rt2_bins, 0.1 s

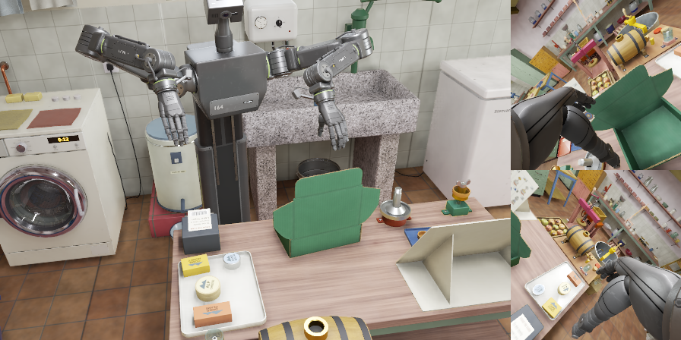R 498 -287 447, 0 0 -100, 100 0 0, 81, tips 13 -10 103, 18 89 104, 3 90 105, -11 90 102, -24 88 86. L 548 153 347, 0 0 -100, -100 0 0, 81, tips 13 10 103, 18 -89 104, 3 -90 105, -11 -90 102, -24 -88 86. Base. Camera 1623 -493 1004, -80 30 -52, 37 93 -4

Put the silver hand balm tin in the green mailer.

0 127 128 128 128 128 128 0 128 128 128 128 128 128 128 128 128 128 128 128 128 128 128 128 128 128 128 128 128 0 128 128 128 128 128 128 128 128 128 128 128 128 128 128 128 129 128 128
